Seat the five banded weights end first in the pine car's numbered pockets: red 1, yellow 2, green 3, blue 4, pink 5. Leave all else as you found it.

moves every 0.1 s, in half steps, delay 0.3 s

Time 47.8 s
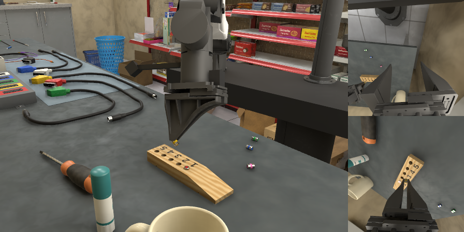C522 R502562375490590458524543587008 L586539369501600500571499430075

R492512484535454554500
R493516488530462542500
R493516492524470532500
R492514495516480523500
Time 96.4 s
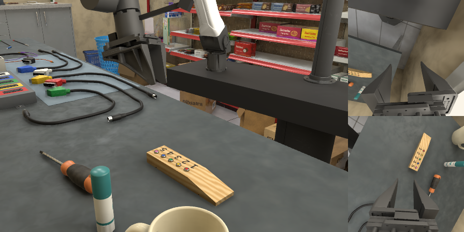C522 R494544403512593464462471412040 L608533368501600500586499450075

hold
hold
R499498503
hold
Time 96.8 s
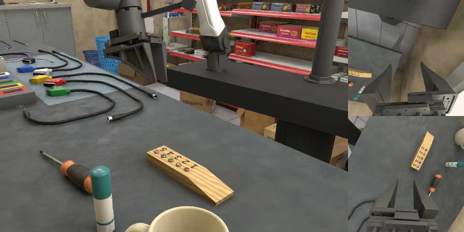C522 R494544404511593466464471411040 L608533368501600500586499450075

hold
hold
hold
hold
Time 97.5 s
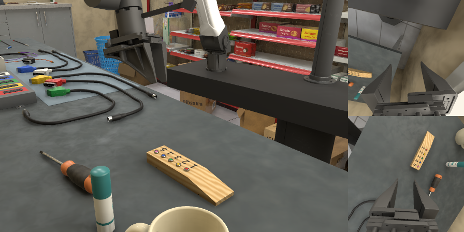C522 R494544404511593466464471411040 L608533368501600500586499450075

done
